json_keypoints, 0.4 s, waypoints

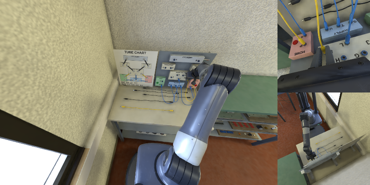R 716 -215 931, 52 1 -86, -2 100 0, 12. Camera 20 161 1486, 66 7 -75, 11 -99 0
{"arm": {"points": [653.6, -216.6, 1033.6, 715.8, -231.5, 930.8, 715.2, -199.0, 930.8]}}

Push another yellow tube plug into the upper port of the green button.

{"arm": {"points": [650.8, -217.7, 1035.3, 713.1, -238.4, 932.4, 712.3, -194.5, 932.4]}}
